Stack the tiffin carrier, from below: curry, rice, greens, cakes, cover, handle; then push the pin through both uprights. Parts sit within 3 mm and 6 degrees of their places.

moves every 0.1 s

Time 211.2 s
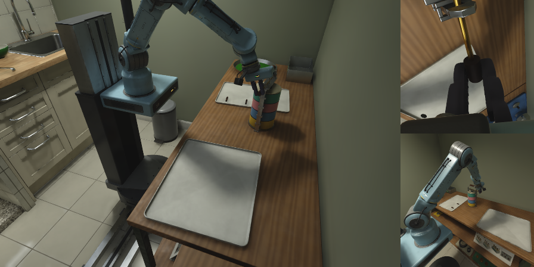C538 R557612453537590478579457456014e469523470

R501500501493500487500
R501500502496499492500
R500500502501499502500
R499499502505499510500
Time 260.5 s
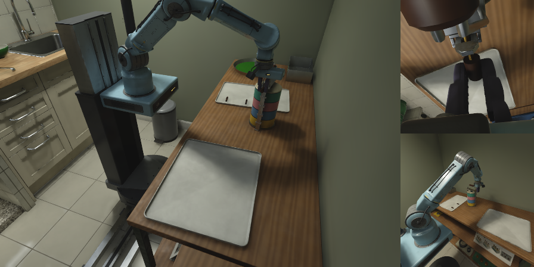C538 R560612461507600495587492452014e481532471

R502501502491499483500
R502501502491499483500
R502500502491499483500
R502501502491499483500
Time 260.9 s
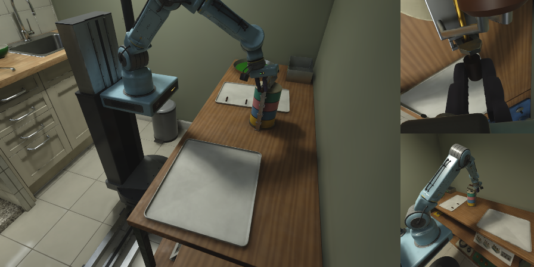C538 R561612461531593482582464455014e475524474

R502501502492499485500
R502501502493499486500
R501500503495499489500
R500500503497499495500
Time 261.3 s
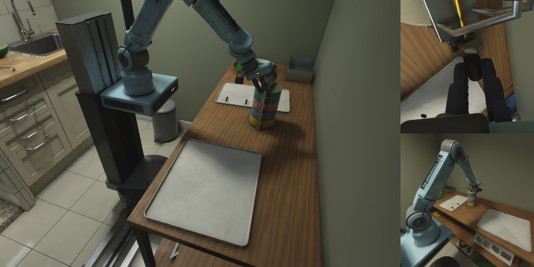C538 R561612461549583472572444460014e475518485

hold
hold
R501500502503499505500
R501499503506499510500
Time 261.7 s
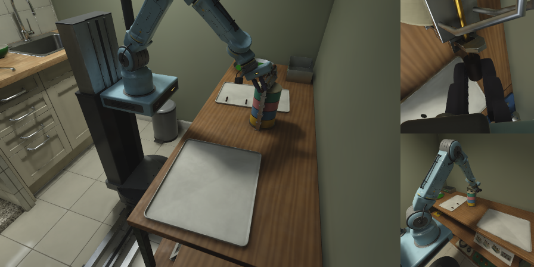C538 R561612461547584473573445459014e474519484

R501499503508499513500
R500499503508499515500
R500499503509499516500
R500500503510500516500
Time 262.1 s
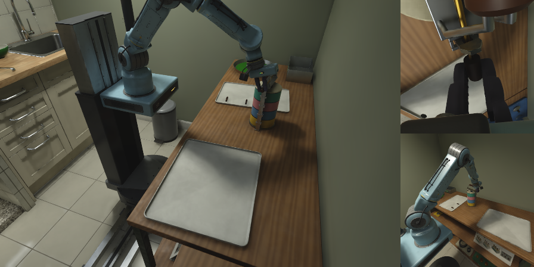C538 R561612461528595483583468455014e475525474

R500499504510500517500
R500499504510499517500
R501499504510499517500
R501499503509500516500
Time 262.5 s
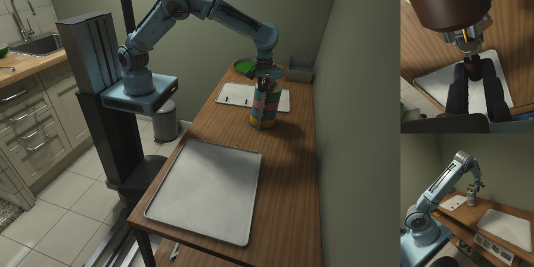C538 R561611462503600498588497452014e483534471

R500499502509500516500
R500499502509500517500
hold
R501501502498500497500
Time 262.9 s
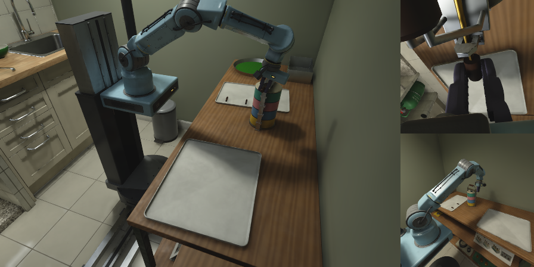C538 R561611462482598509586520453014e491543472

R501501503493500488500
R501501503492499484500
R502501503491499483500
R502501503491499483500e478480499
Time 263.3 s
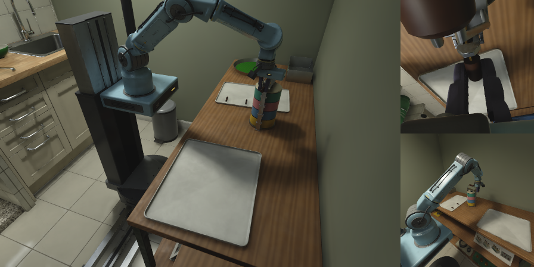C538 R561611462500600499588500452014e483533472

R502501502492499483500
R502501502492499483500
R502501502491499483500
R502501502491499483500
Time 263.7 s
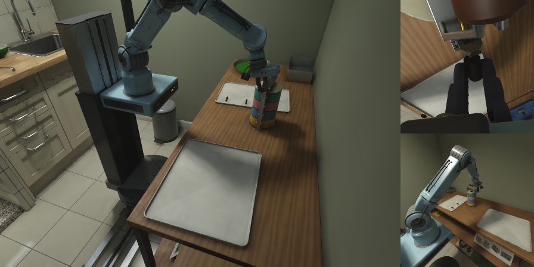C538 R561612462527595484583468454014e476526474

R502501502491499484500
R502500502492499485500
R502501503493499487500
R501500503498499495500
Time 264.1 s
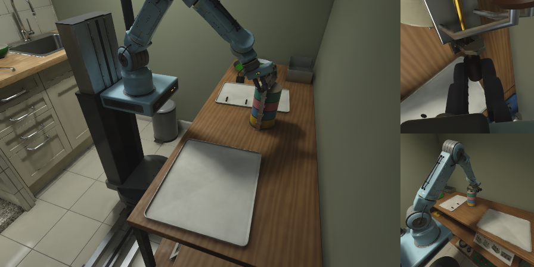C538 R562612462547584473573445459014e475519484

R500500503503499506500
R500500502507499512500
R500500503509499514500
R500499503509499516500
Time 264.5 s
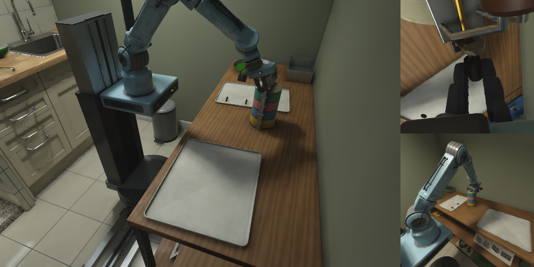C538 R561612462535592480580460456014e474523476

R500499503510499517500
R500499504510499516500
R500499504509499516500
R500499504510500516500
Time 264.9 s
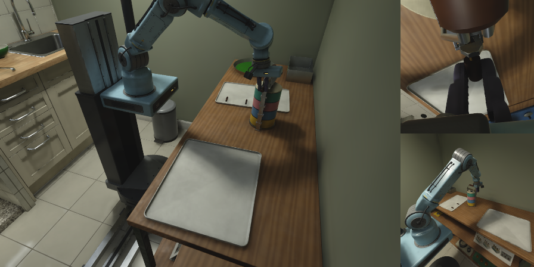C538 R561611462511599493587487453014e480531472

R501499503510500517500
R501499503509499517500
R500499503509499517500
R500500503507500513500
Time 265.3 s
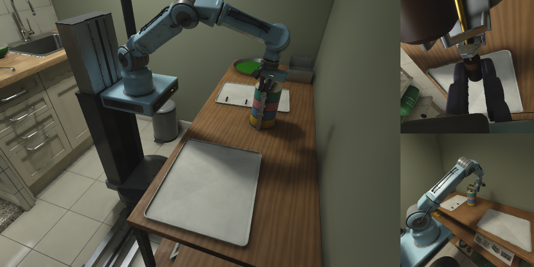C538 R561611463486599507587516453014e490541472

R501501503500500500500
R501501503494500489500
R501501503492500484500
R502501503491499483500
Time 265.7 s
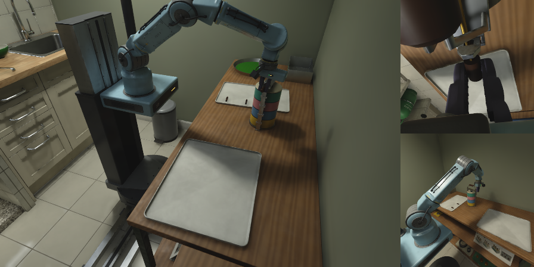C538 R561611463495600502587505452014e486537472

R502501503491499483500
R502501503492499483500e479481501
R502501502491499483500
R502501502491499483500
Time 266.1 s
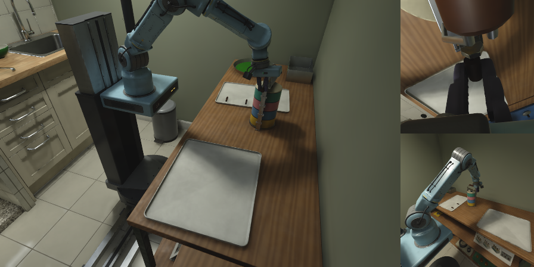C538 R561612462520597488585476453014e478528473

R502501502491499483500
R502501502491499483500
R502501502492499485500
R502501503493499487500
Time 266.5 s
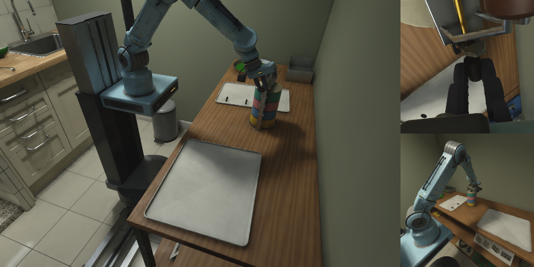C538 R562612462543587475576451458014e474521481

R501500503497498494500
R500500504503499504500
R500500503506499511500
R500499503508499514500
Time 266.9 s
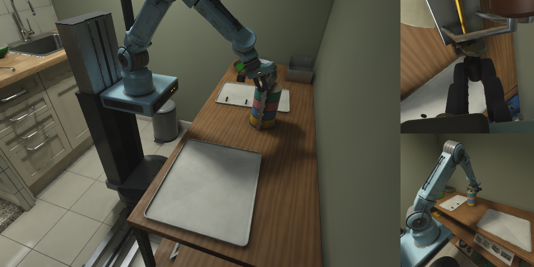C538 R562612462543587475576451458014e474521480

R500499503509499515500
R500500503510499516500
R500499504510499516500
R500499504510499516500
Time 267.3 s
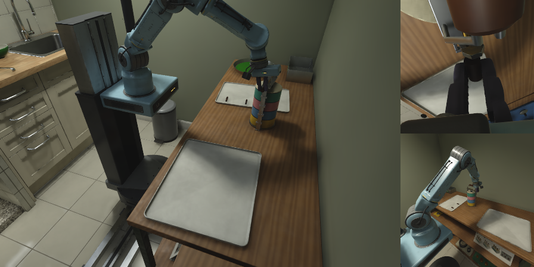C538 R561612463518598489586479453014e478528473

R500499504510499517500
R500499503510499517500
R500499503509499517500
R500499503509500517500
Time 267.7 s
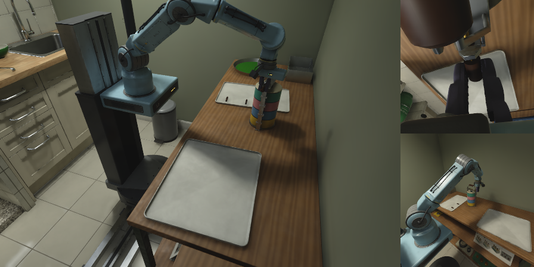C538 R561611463493600503588508452014e487538472

R501500503508500514500
R501501503502499503500
R501501503494500491500
R501501503491500484500
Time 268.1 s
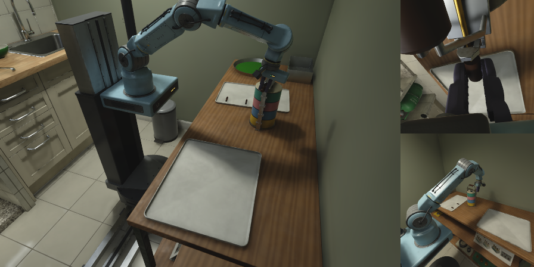C538 R561611463488599505587513452014e490540472

R502501503492499483500e476476496
R502501503492499483500
R502501503492499482500
R502501503491499483500
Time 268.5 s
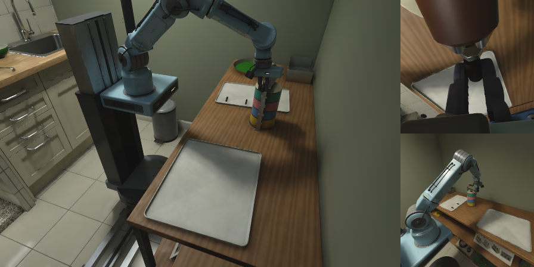C538 R561612463513599492586485452014e480530472

R502501502491499483500
R502501502491499483500
R502501502491499483500
R502501503492499484500
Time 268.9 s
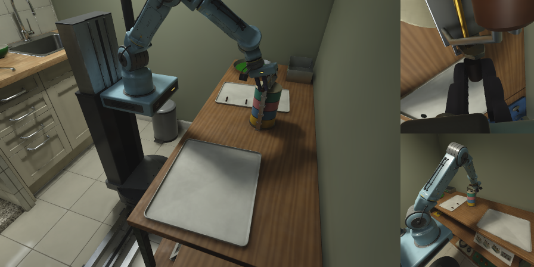C538 R562612463537590478579457456014e475522478

R502501503493499486500
R501500503495498490500
hold
R501500503
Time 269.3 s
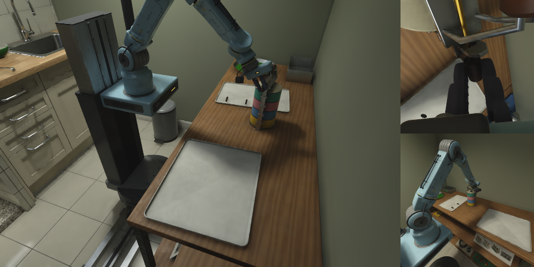C538 R562612463549582472572443460014e476518487

hold
hold
R500500502
R499500501500499499510
R499500501500499499508
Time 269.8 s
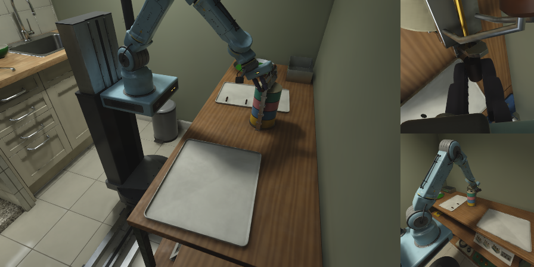C538 R562612463550582472572443460016e476518488

hold
hold
R500500499
R500501499
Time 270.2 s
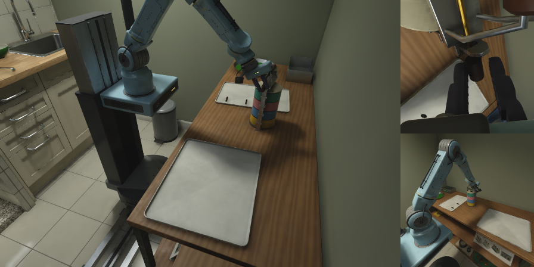C538 R562612463550582472572443461022e475518488

R499502498
R500501498
R501500498
hold
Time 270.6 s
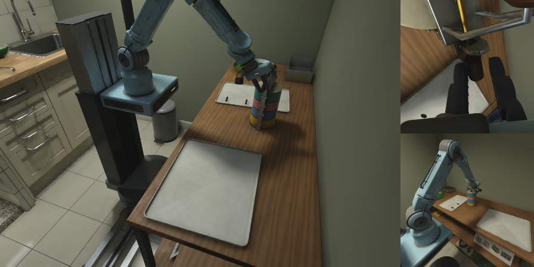C538 R562613462550582473572443461022e476518487

hold
R500500500500500500477
hold
hold
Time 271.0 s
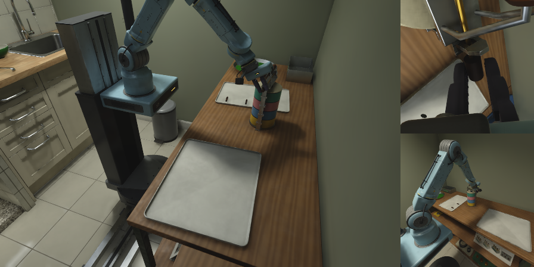C538 R562613462550582473572443461015e476518487

hold
hold
hold
hold
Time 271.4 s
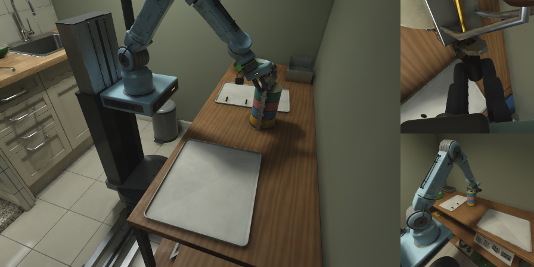C538 R562613462550582472572443460014e476518487

hold
R500500501502500505500
R500500501505500511500
R500500502507499514500
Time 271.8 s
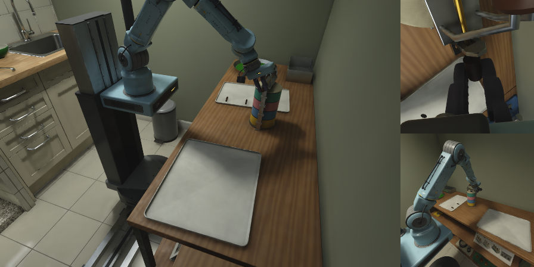C538 R562613462541588476577452458014e475520481

R499500502508499515500
R499500503509500516500
R499500502509500517500
R500499503509499517500
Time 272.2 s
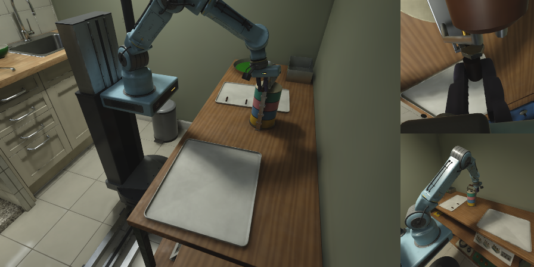C538 R561612462518598489586479453014e477527473

R500499503509499517500
R500499503509499517500
R500500503508500517500
R500500502508500517500
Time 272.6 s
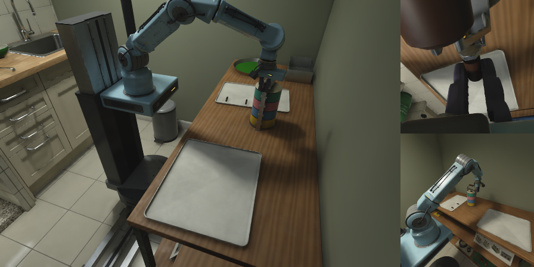C538 R561612463493600502588507452014e486536472

R500500502508499517500
R500500502505499511500
R501501502498500498500
R501502502493500487500
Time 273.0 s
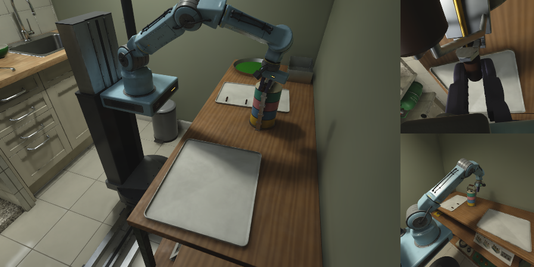C538 R561612463487599505587514453014e491542473

R501502502491500483500e475475496
R502501502491499483500
R502501502492499483500
R502501502492499483500
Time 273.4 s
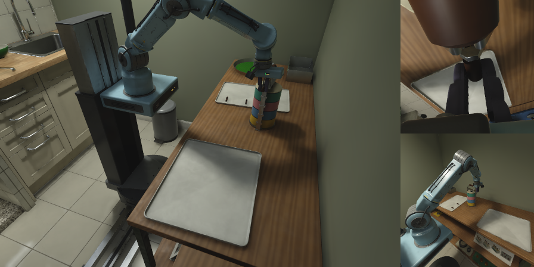C538 R561612463512599492587486452014e481532472

R502501502491499483500
R502501502491499482500
R502501502491499483500
R502501502492499484500
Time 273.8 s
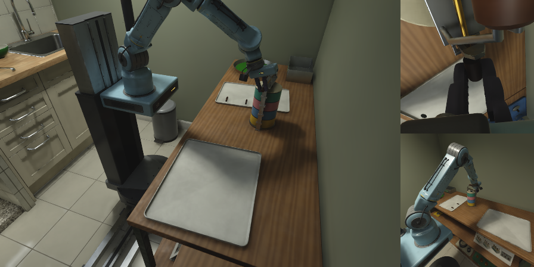C538 R562613462536591479579458456014e476523477

R502501502493499485500
R502501502493499487500
R501501503498498495500
R500500503503498506500
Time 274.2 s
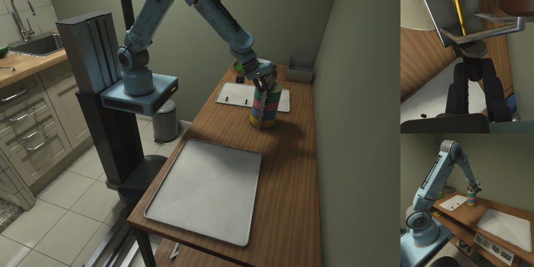C538 R562613462547584473573445459014e475519485

R500500503507499512500
R500500503508499514500
R500500503509499516500
R500500503509499517500
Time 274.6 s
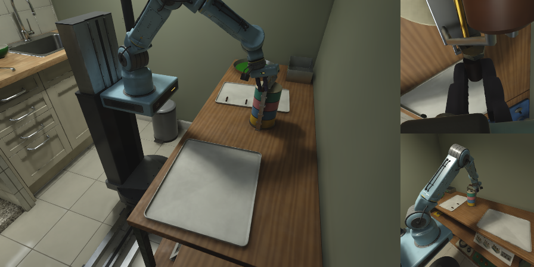C538 R562612463525596485584470454014e476525475

R500499504509499517500
R500499504509499516500
R500499504509499516500
R500499503509500517500
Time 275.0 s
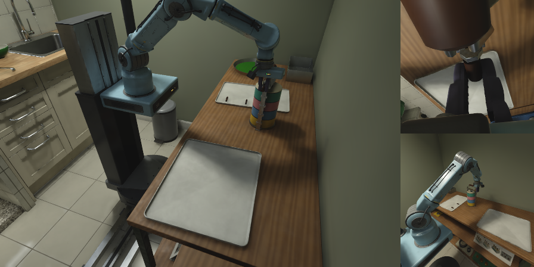C538 R561612463501600498588498452014e483533472

R500500503508500517500
R500500503508499517500
R500500503506499513500
R501501502500499501500
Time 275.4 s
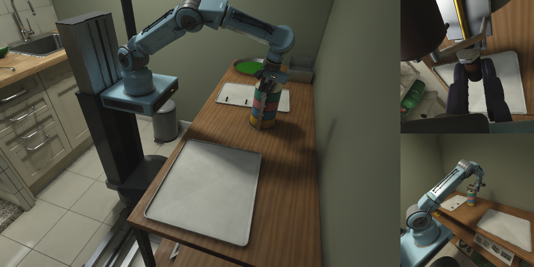C538 R561611463481598508586520453014e492543473

R501501502494500489500
R501502503491500484500e476476496
R502501503491499483500
R502501503492499483500
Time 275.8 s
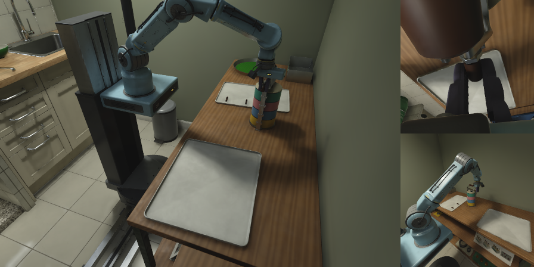C538 R561612463504600495588494452014e484535472

R502501503492499482500
R503501502492499482500
R503501502491499483500
R502501502491499483500
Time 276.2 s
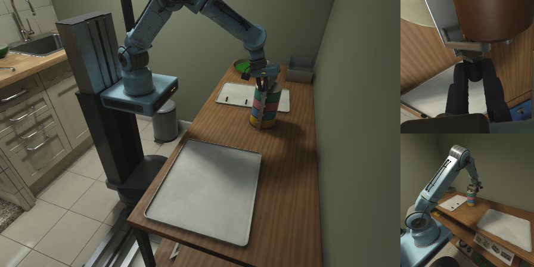C538 R562612463529594482582466455014e477526475

R502501502492499483500
R502501502492499485500
R502501502493499486500
R501501503497499493500
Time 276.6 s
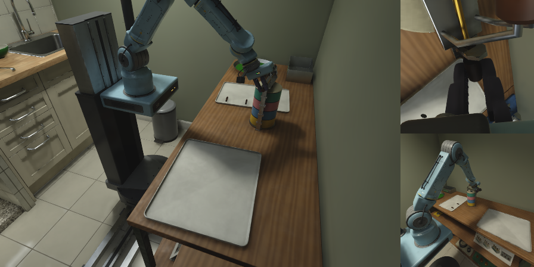C538 R563613463548583472573445459014e476519485

R500500503502499504500
R501500503506498511500
R500500503508499514500
R500500504509499516500
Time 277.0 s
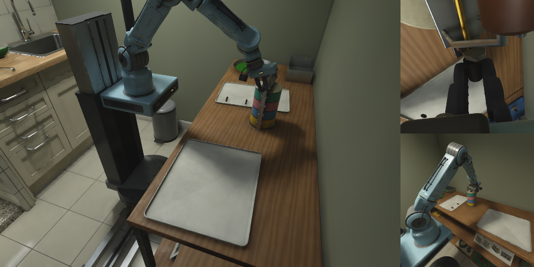C538 R562612463533592480581462456014e475523478

R500500503509499516500
R500499504509499517500
R500499504509499517500
R500500504509499517500
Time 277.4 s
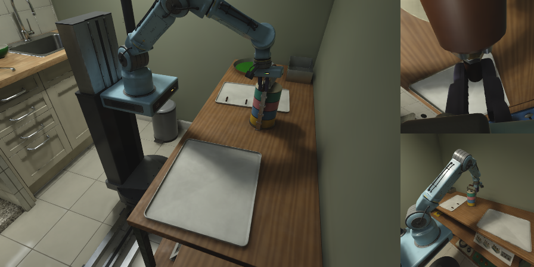C538 R562612463508599494588490453014e481531473

R500500504509500517500
R500499503508500517500
R500499503508499517500
R501500503507499515500
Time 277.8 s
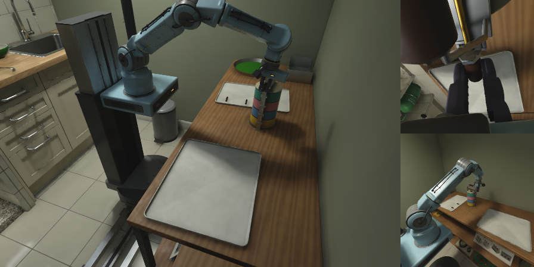C538 R561611464484598507587518453014e490541473

R501501502501500503500
R501502502495500490500
R501502502492500484500
R502501503492499483500e477476497
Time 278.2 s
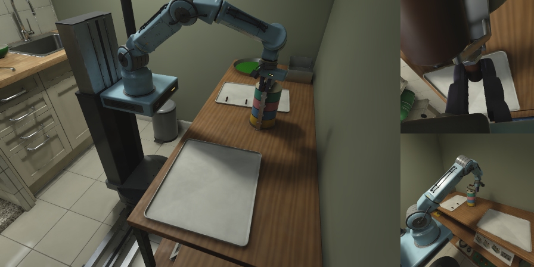C538 R562612464494600501588506452014e488537473

R502501503491499483500
R502501502491499482500
R502501502491499482500
R502501502492499483500
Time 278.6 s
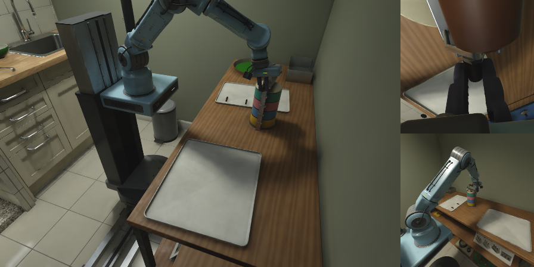C538 R562612464522597486585474453014e479528474

R502501502492499483500
R502501502491499483500
R502501502492499485500
R502501502493499486500e500488525
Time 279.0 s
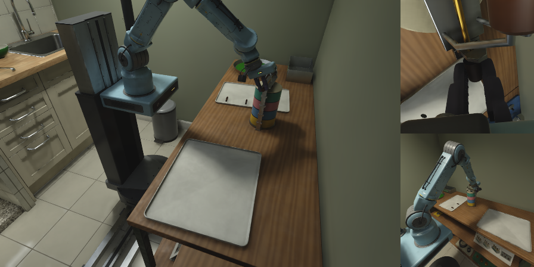C538 R563613463544586475575449458014e476521481

R501501503495498489500
hold
hold
hold
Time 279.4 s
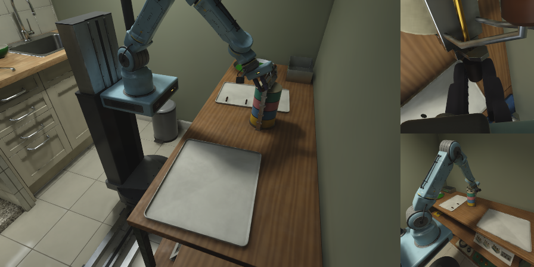C538 R563613463550582472572443460014e476518488

R501500503502499505500
R500500503505499510500
R500500503508499513500
R500500503508499515500
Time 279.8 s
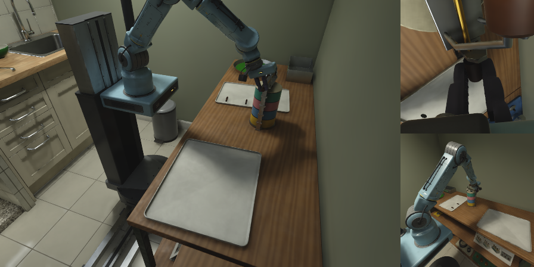C538 R563612464536591479580458456014e475522479

R500500503509499516500
R500500503509499517500
R500499504509499517500
R500499504509499517500
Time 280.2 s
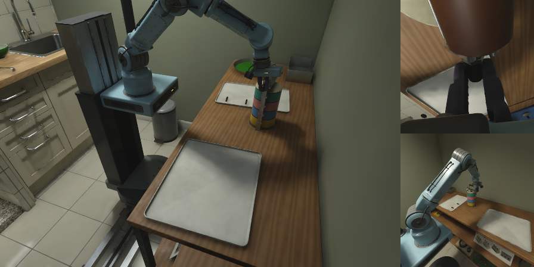C538 R562612464512599492587486453014e480529473

R500499504509499517500
R500500503508500517500
R500500503508500517500
R500500502508499517500
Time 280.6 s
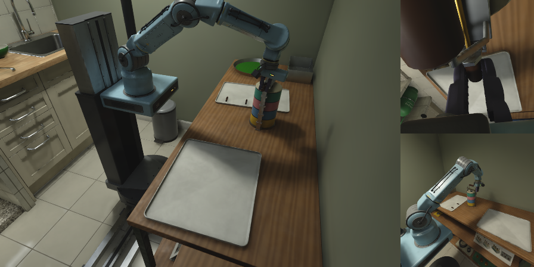C538 R562611464490599504587511452014e489539473

R500500503505499511500
R501501503498500497500
R501502502493500487500
R501502503491499483500
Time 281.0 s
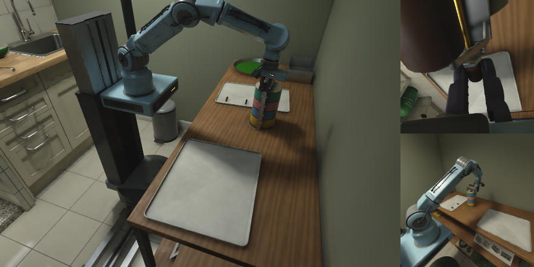C538 R562612464493600501588507452014e489539473

R502501503492499483500
R502501503492499483500
R502501503492499483500e480481501
R502501502491499482500
